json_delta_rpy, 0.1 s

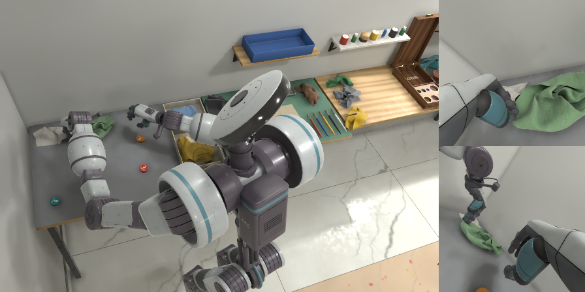R 786 3 98, 47 19 -86, 80 32 51, 30, tips 21 33 153, 30 83 154, 6 83 154. L 877 280 53, -1 1 -100, -96 -29 1, 0, tips 20 -52 153, 31 -61 154, 4 -60 155. Base. Camera -381 511 1531, 45 -42 -78, -58 -81 10

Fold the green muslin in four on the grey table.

{"left": {"position": {"x": 0.0, "y": 0.3, "z": 0.7}, "rotation": {"roll": 0.1, "pitch": 0.2, "yaw": -3.4}}}
